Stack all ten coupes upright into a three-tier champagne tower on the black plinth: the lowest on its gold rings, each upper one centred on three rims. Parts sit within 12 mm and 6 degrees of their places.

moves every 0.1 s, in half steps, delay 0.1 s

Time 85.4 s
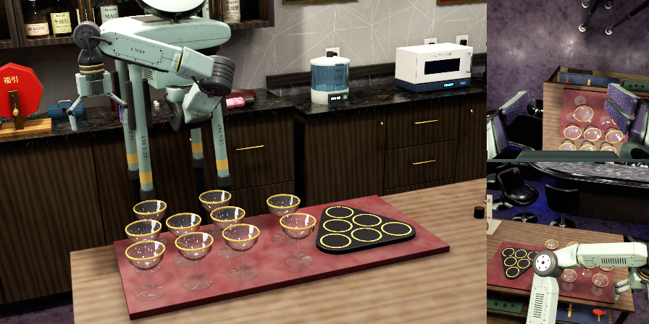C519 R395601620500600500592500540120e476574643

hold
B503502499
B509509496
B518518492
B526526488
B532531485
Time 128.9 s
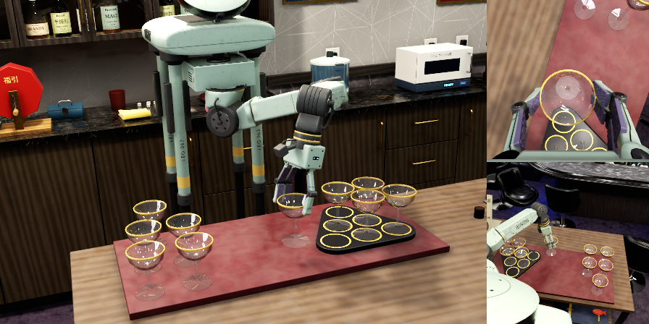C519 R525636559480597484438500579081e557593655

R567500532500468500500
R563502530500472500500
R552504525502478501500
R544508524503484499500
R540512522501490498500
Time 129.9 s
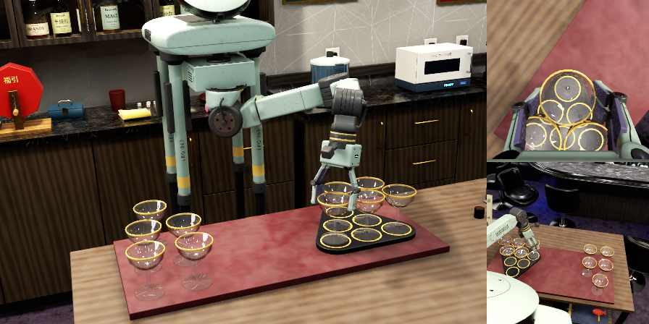C519 R548643570485597479420500560081e565596672

R503510503
hold
hold
hold
hold
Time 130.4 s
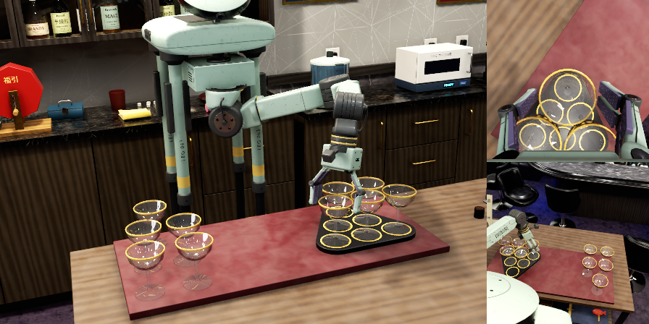C519 R548645571485597479420500560101e565596673

hold
hold
R496478498
R488458497
R456454496
R421464491500502500500
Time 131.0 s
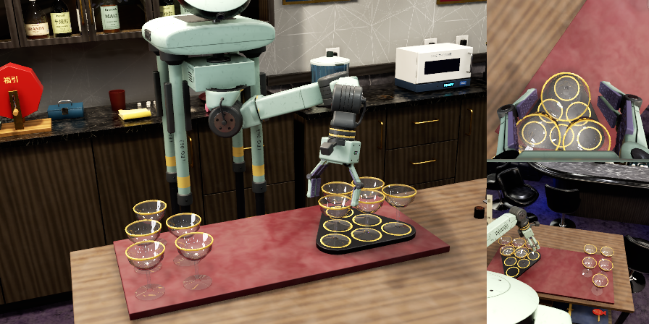C519 R544638570485597479420500560101e564593671

R397476489500504500500
R396488489500504500500
R394494488500504500500
R394498488500504500500e482498457
R391502489499506502500e483510451
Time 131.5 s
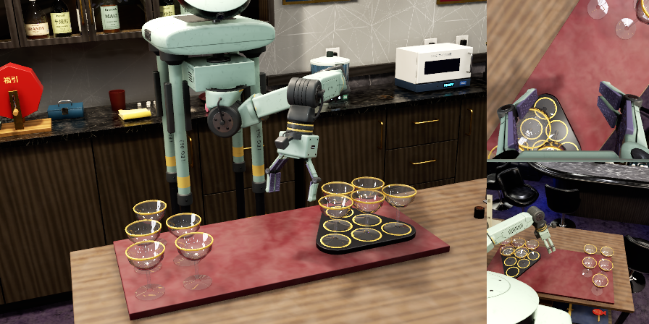C519 R515634567485597480422501563101e558588662

R391504489499506502500e477506448
R389502488499506502500
R391502489500506500500
R396502489500504500500
R396502489499504502500e461516435
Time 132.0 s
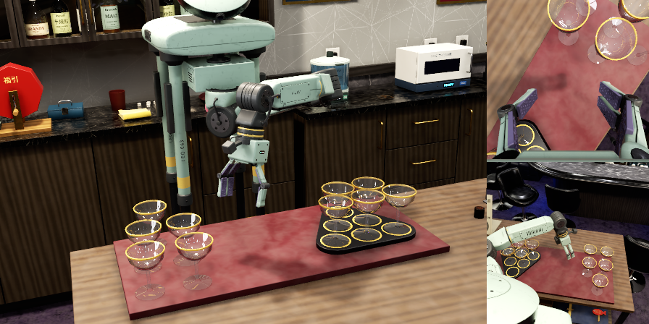C519 R485635564483597481425500567101e550586647

R394502488499506502500e459524434
R394504488e451508439
R408502490500504500500
R422500494
R445502495
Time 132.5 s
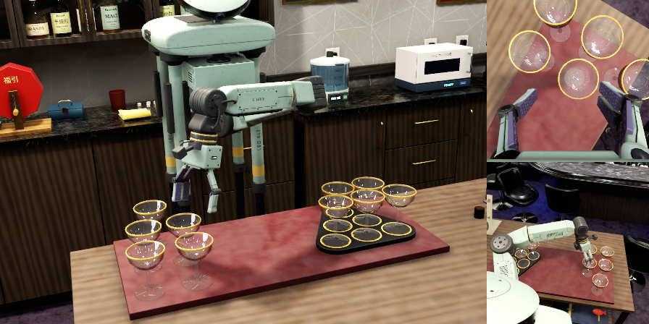C519 R459636561483597482428500569101e537588631

R465502495
R484502497
hold
hold
hold
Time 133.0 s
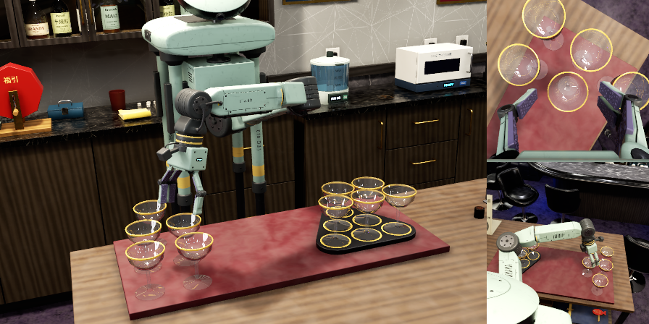C519 R454636560482597481428500569101e534588629

R500516500
R500532500
R500544500
R500544500
R500538500
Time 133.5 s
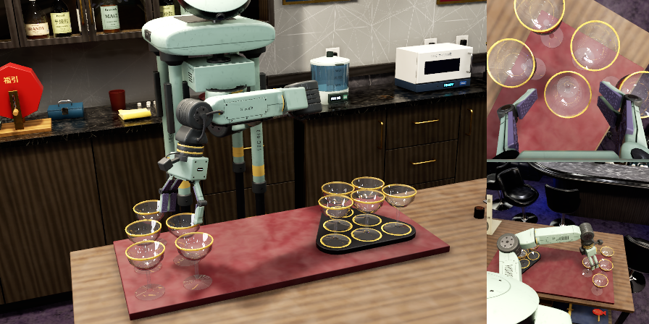C519 R454643560482597481428500570101e535590629

R500526500
R500512500
hold
hold
R500500500500502500477
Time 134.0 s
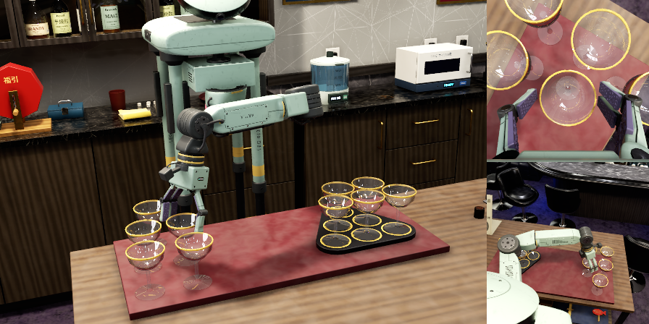C519 R454648560482597481428500570101e535593628

hold
hold
hold
hold
hold
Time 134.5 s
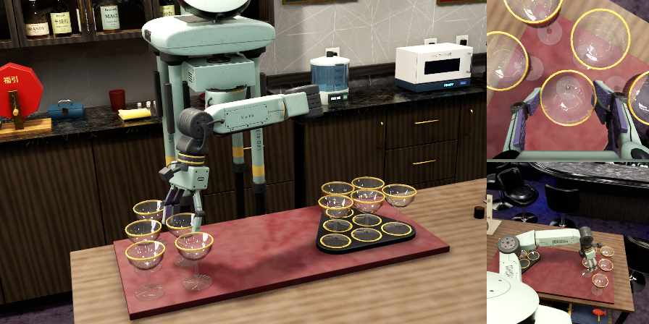C519 R454648560482597481429500570082e535593628

R499496502
R500486500500498500495
R500474500
R500462500500500500500
R500460500
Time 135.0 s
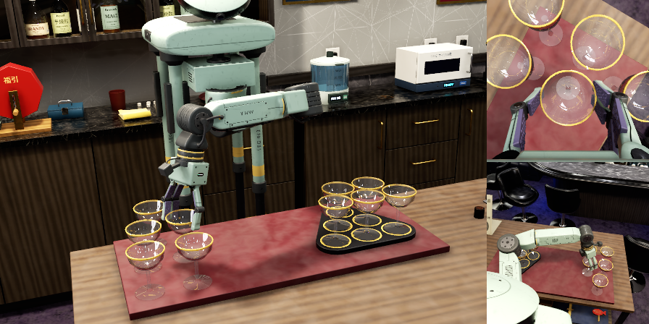C519 R454643560482597481428500570082e535591629

R500466500
R500478500
hold
hold
hold
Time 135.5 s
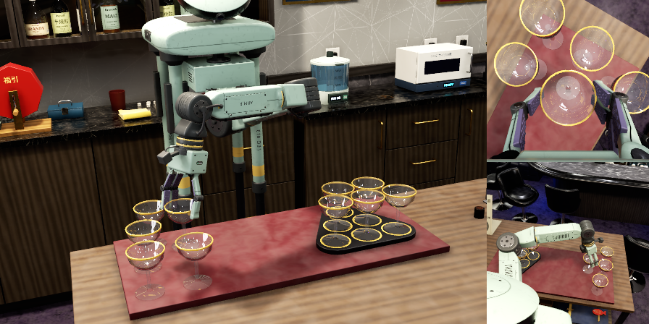C519 R454638560482597481428500570082e534589629

R516492509500498500500
R533484519500496500500
R555478529500492500500
R573474539500488500500
R583470545502486501500e558506561
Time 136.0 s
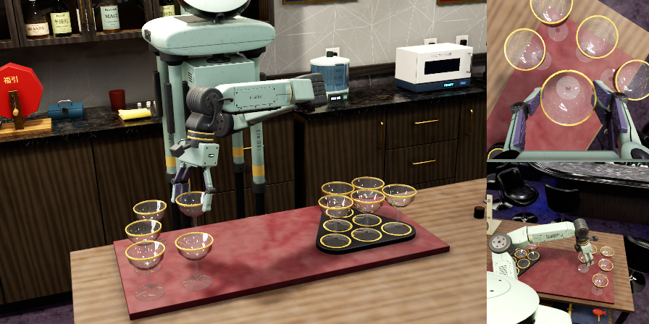C519 R465634566483596480424501565082e543586638

R587466550502484501500e557522558
R592466550502480501500e555514568
R588468548503480499500
R589466551501480498500
R589466551501478498500
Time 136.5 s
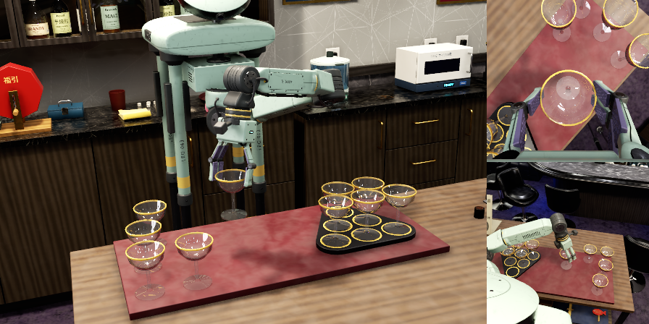C519 R489624580487596477414500551082e557588658

R591466551502478501500
R592466550502476501500
R588468548503476499500
R592466550501476498500
R589466551500478500500
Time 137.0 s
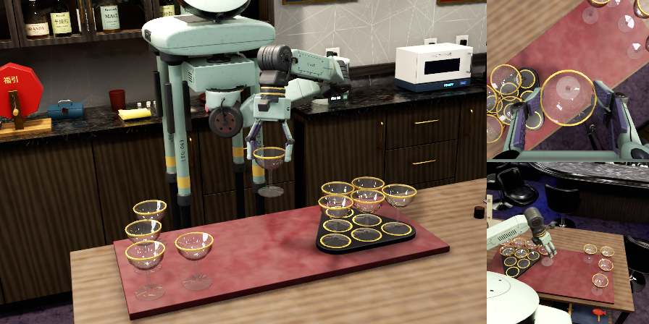C519 R514615594492596475405500531082e564587681

R589468551502478501500
R590468549503476499500e500490574
R592466550501476498500e495486575
R590468549501478498500
R590476549500478500500
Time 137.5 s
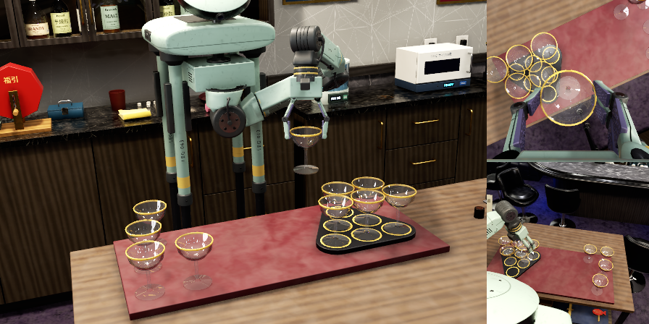C519 R539606607497597474400500510082e564586702

R584510542500478500500
R573548532501480498500
R553578519503482499500
R535592509500484500500
R519588502500488500500
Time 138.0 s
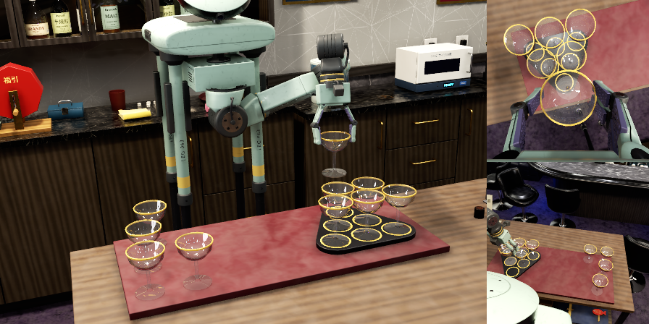C519 R556620615502597474400500492082e565595714

R512582499500490500500
R506572496500492500500
R503562497
R501550498
R502540496
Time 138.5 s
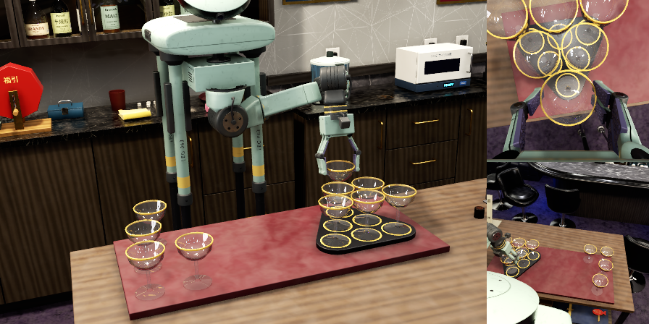C519 R558640614504597474401500486082e567604717

R501530498
R501522498500500500519
R500510500
R500502500
hold
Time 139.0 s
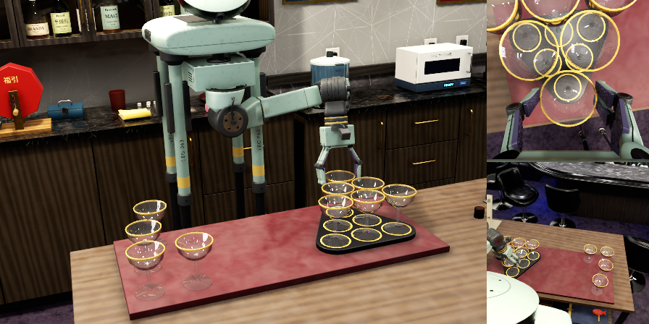C519 R558645614503597474401500486097e567606717

hold
hold
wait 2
R496478500
R486456496
R455454489
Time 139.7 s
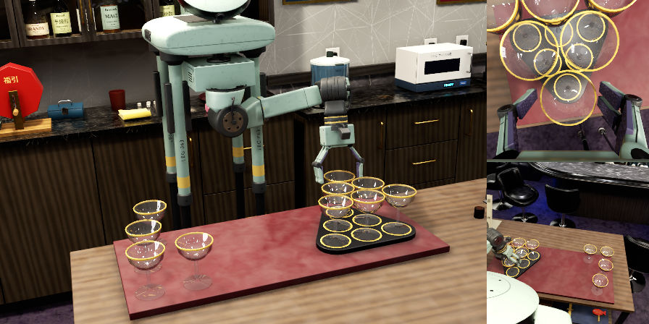C519 R558641614504597474401500486101e567604716

R423466481
R401478476
R393486474
R395494475
R397498476
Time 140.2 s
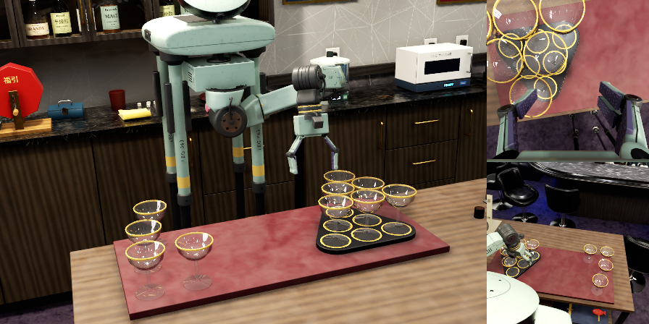C519 R534634608504597475401501486101e567593703

R395500475
R393502474
R395502475e485474415
R393502474e486500398
R394502473e481504391
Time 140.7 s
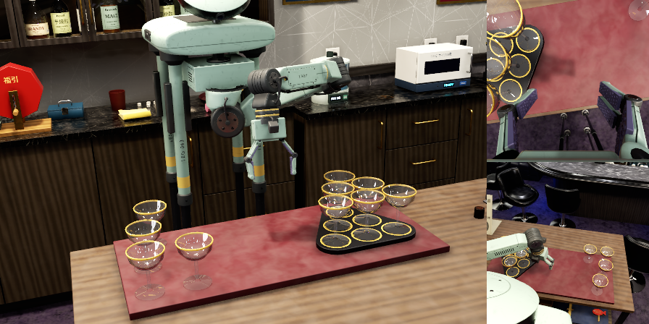C519 R505634601504597475401501486101e563586679

R396502473e472512385
R397502476e460500393
R395502475e451502393
R393500474e441506391
R393502474e434496403
